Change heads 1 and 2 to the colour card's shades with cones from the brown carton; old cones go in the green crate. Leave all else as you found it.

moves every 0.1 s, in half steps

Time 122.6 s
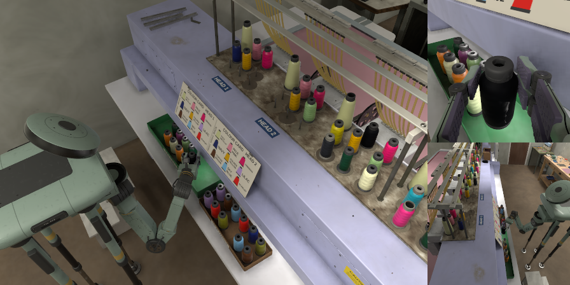C548 R448842534511525596599500489047e400902456

R498584502
R498576502
R501570506
R505550523
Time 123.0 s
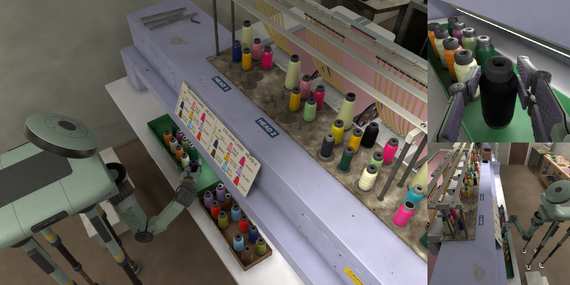C548 R448858535511525596599500489047e382909473

R509528543
R511512553
R512506555
R512502557
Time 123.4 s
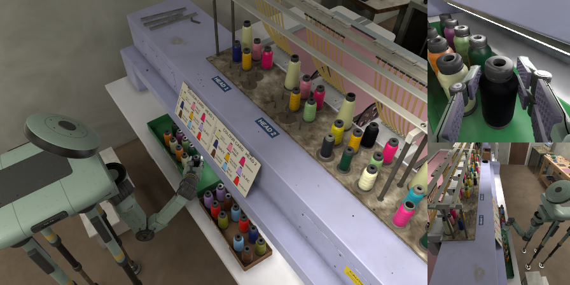C548 R451861547510527596599500489047e382909474

R511502553
R508510539
R505516522502500500510
R503510512
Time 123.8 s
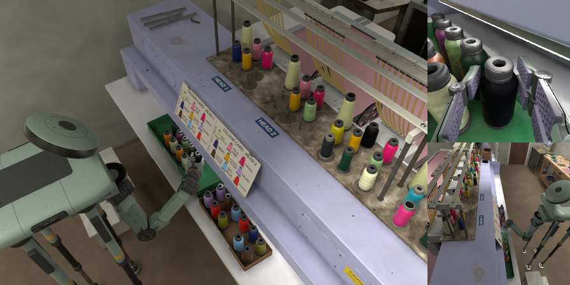C548 R452863554510526596599500489050e383909475

R501504504
hold
hold
hold
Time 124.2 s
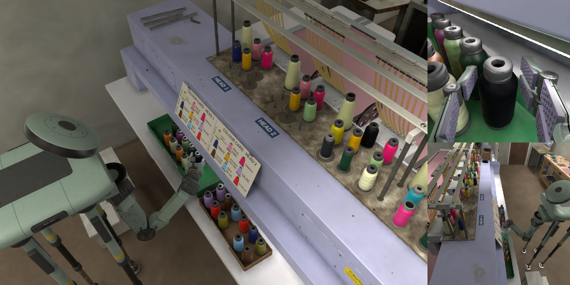C548 R452864554510526596599500489057e382909475

R498492480
R495486458
R489476437
R480464427
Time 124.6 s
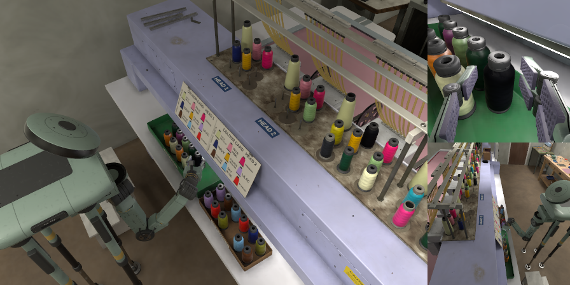C548 R450860544511526596599500489057e382909474

R476448425500498500500
R477434431500494500500
R490414453500490500500
R505396476500488500500
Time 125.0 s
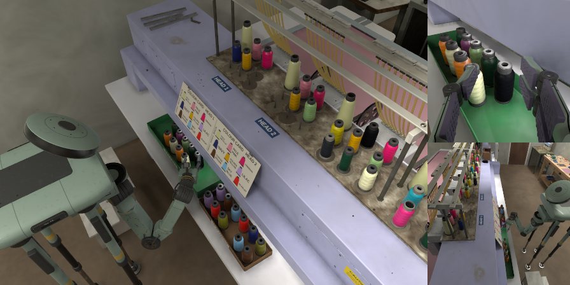C548 R447843532507526596600500493057e393906462

R515384483
R518380480500500502500
R522376479502510502500
R526380478502516500509
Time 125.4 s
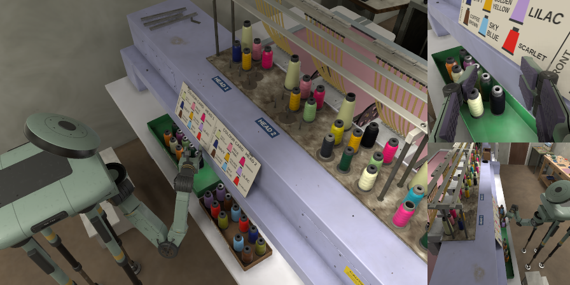C548 R452818527509527596600500490057e420887442

R536378476502520500500
R542382477504520499500
R548386477504520499500
R552384477502520500500
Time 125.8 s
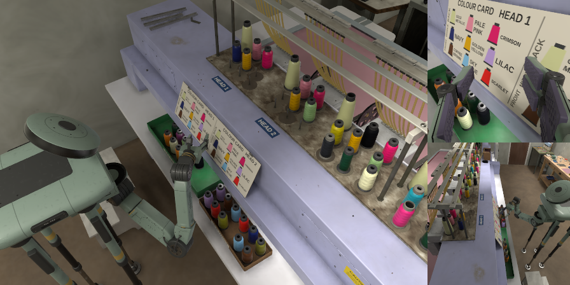C548 R461793522523527593597500476066e436863431

R554386476502520500500
R557388478502520500500
R561392479502522500500
R567396479502524500500
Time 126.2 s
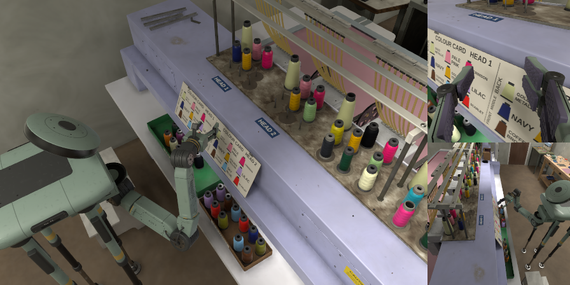C548 R474769517537527589592500462066e444838427

R578404483502526498500
R589410485502528498500
R599424487502532500500
R610436491502534500500
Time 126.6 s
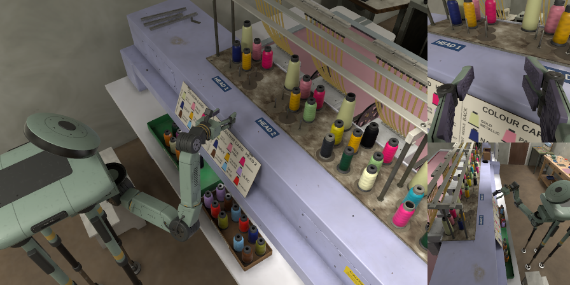C548 R494751514554527579582500443066e447818428

R615452494502534498500
R622464496502538498500
R623478500502538498500e513460534
R623486502502538498500
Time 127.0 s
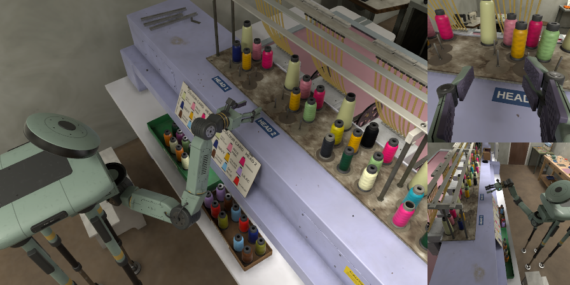C548 R520744514573527563565500424066e449805433

R628490503502538500500
R626490504502538498500
R621490503500536498500
R615492502500534498500
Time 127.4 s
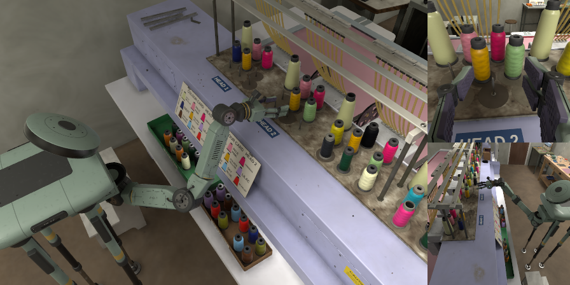C548 R547742514587527542544500410066e452795445

R590492501502528498500
R564494501502522498500
R533498501
R513500501500504498500
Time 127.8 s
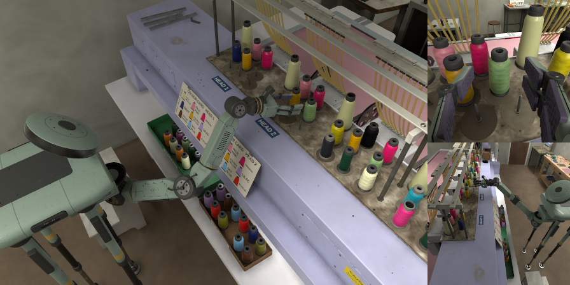C548 R558741515591526531532500405066e453789455

hold
hold
hold
hold
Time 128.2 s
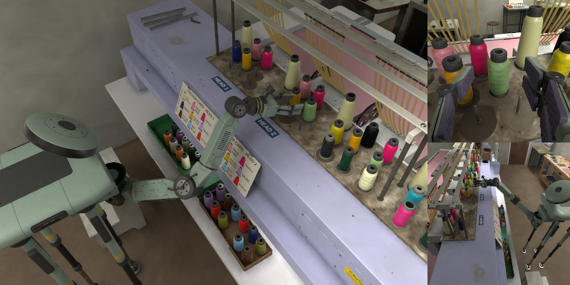C548 R559741515592526531532500405066e453789455

R513508505
R531514510
R547522517
R555526519500500500493
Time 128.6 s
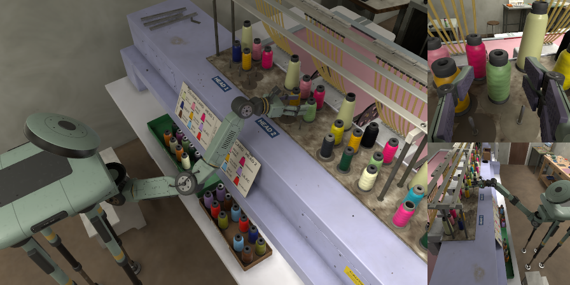C548 R566745517591526531532500405066e454789460

R555524519
R551520518
R544514515
R531510512500502498461
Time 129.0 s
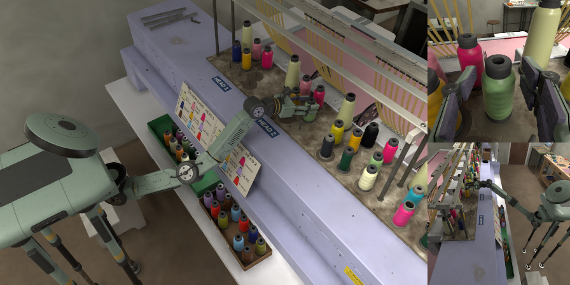C548 R577749521591527531532500405058e455787471

R518504506
hold
hold
hold
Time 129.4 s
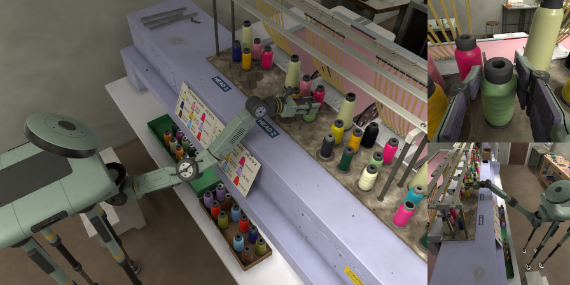C548 R578749521592526530531500405044e454786474

hold
R500498498
R496482499503500495500
R493462497504500489500
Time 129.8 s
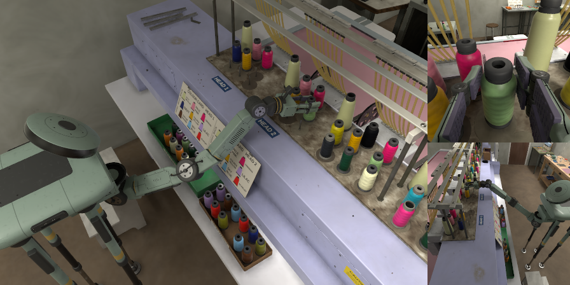C548 R578747521592523530531500405043e454786473

R489444496505500485500
R480432494506500482500
R456440487505500485500e501510457
R432456478502500491500
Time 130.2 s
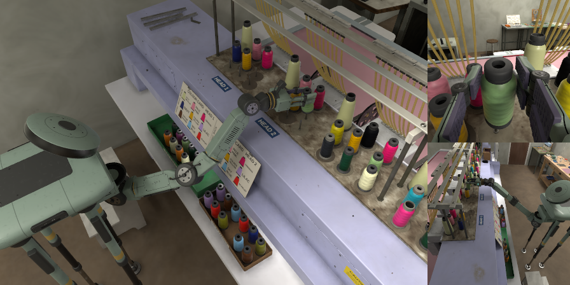C548 R570734519594512531531500405043e454786468

R411478468
R398492465499498504500
R396500465498498509500
R408502471498498509500
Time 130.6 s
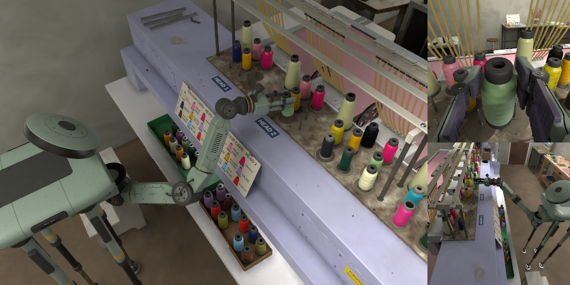C548 R549732511594514531531500405043e452791449

R428502479498500509500
R456502485497500507500
R478500492
hold
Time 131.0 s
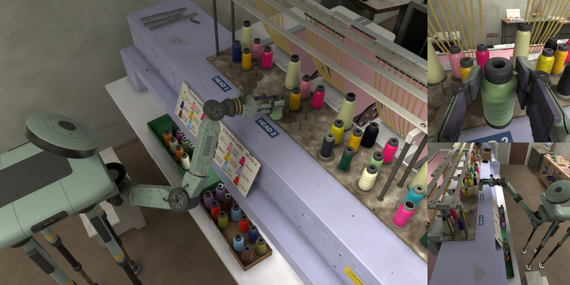C548 R540732508594517531531500405043e449791442

hold
hold
R481502498500496500500
R458504497500490500500
R431508492500484502500e492526465
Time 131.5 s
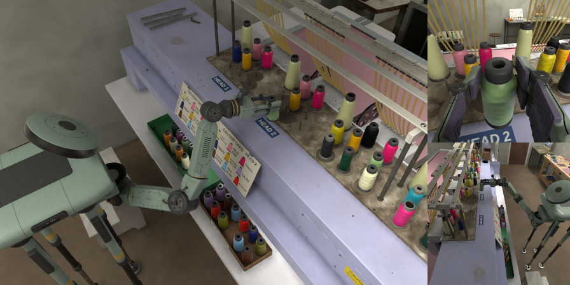C548 R536732508593517534534500406043e448792439

R409510493498480502500e489530459
R392514493498476502500
R384518494499472504500
R383528497499470504500
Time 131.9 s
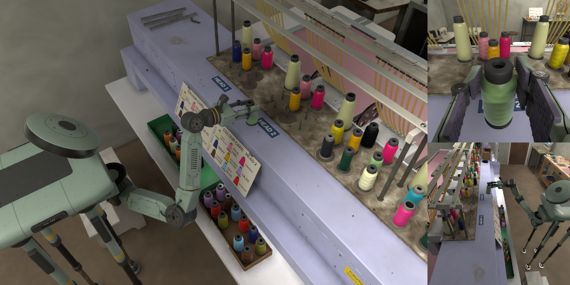C548 R513735506585518549550500413043e445800429

R390540501498470502500
R393554507498470502500
R402562511497470503500
R407576516497468503500
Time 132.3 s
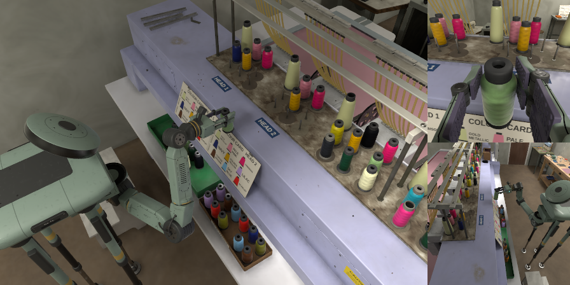C548 R490746507573519565567500426043e442812422

R416584520499468504500
R429592523498470502500e497592503
R436596528497472503500e495598507
R441600531497472503500e490600512
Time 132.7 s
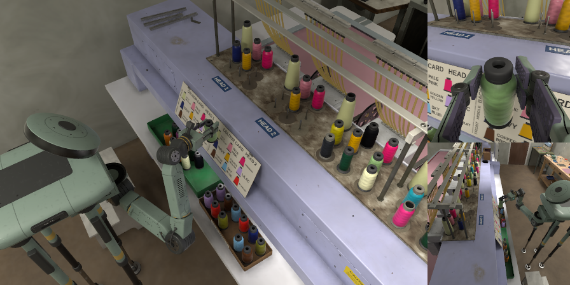C548 R474766512557521579581500442043e441833421

R445602530497472503500
R446604532498472502500
R450602533498472502500
R450606535496472501500
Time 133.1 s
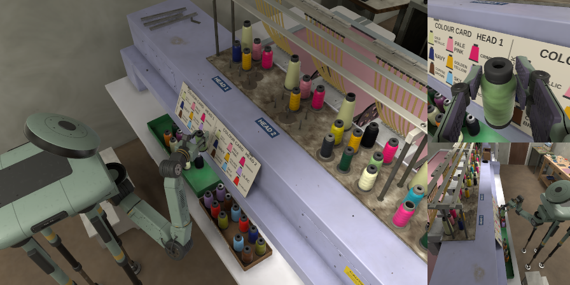C548 R462788519540522589591500459043e436856425

R455604536496472501500
R457602538497472503500
R461602539497474503500
R464606541496474501500
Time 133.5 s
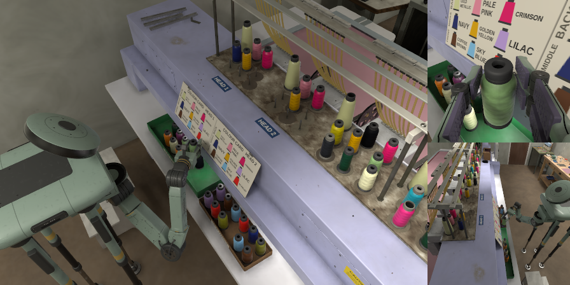C548 R453811527521524595598500479043e425879435

R466606542498474500500
R468604542496474501500
R472602541496476501500
R480598531496482501500
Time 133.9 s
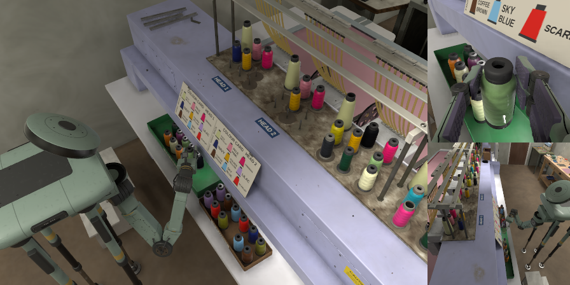C548 R446834536502525597600500498043e408897449

R488592519498490500500
R495582507498496498500
R500574502
R500568500
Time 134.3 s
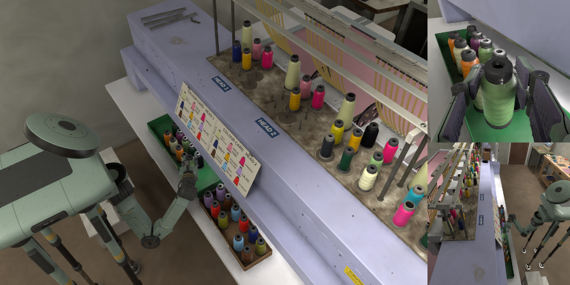C548 R444853539498525597600500503043e390907465

R500560500
R500546500
R500530498498500500512
R500514500
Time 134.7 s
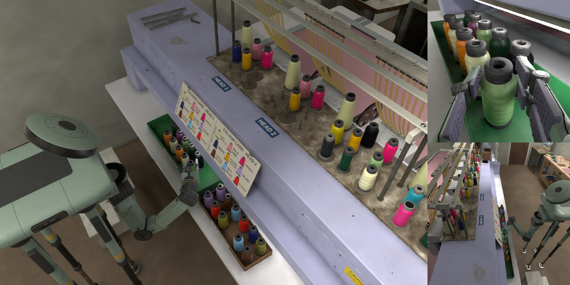C548 R444863539498525597600500503045e379909476

R500504500
hold
hold
hold
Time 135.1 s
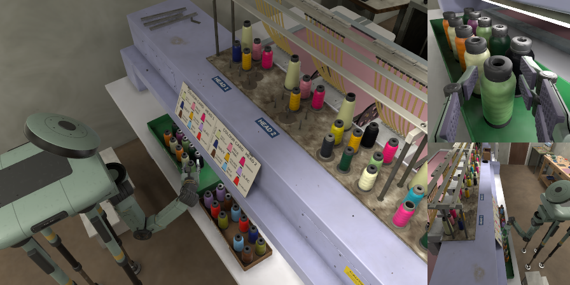C548 R444863539498526597600500502055e379909476

R501482494
R501464484
R502446469498502500497
R504436454498506500500
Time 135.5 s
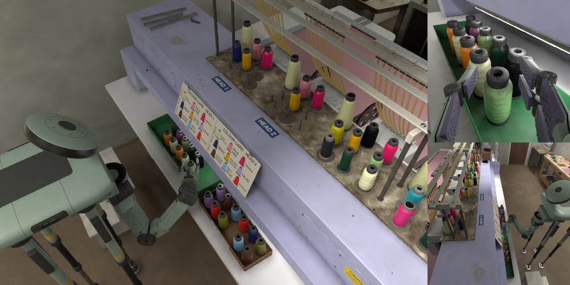C548 R444854534499527596600500501054e386908468

R510452424498516500500
R515478397496528501500
R518492384494530501500
R518496384494528501500e487496466
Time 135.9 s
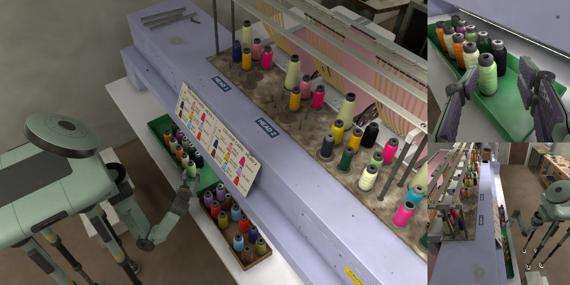C548 R447849512517530594598500482052e388907460

R519498381494530501500
R518498382492532502500
R518498382493536504500
R518498384493538504500
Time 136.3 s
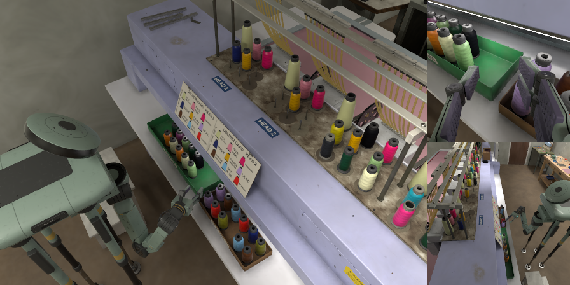C548 R451849486539535585591500458052e385905452

R518498392495538503500
R516500402495536503500
R512500432497528503500
R508500459498520502500
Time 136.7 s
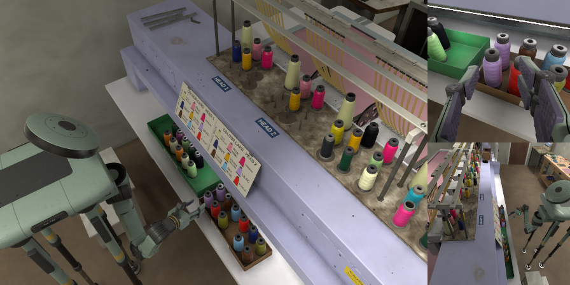C548 R454848469557538573579500438052e383904447

R503500483
R501502496498504500500
hold
R500500500
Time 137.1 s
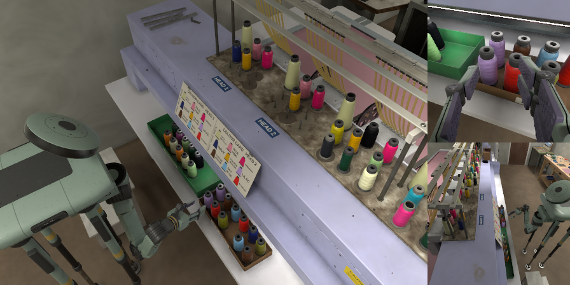C548 R454848468559539570577500436052e383904447

hold
B501506500
B502514500
B502520500
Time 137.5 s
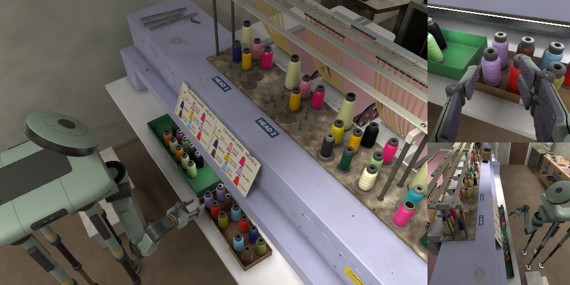C548 R453848471559539570577500436052e382904450

B502520500
B501513500
hold
hold
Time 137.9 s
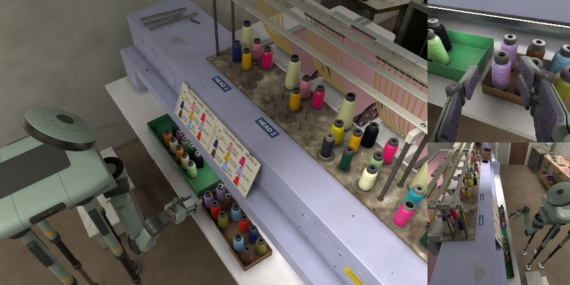C548 R451848475559539570577500436052e379904455

hold
hold
hold
R502502502
R508508509
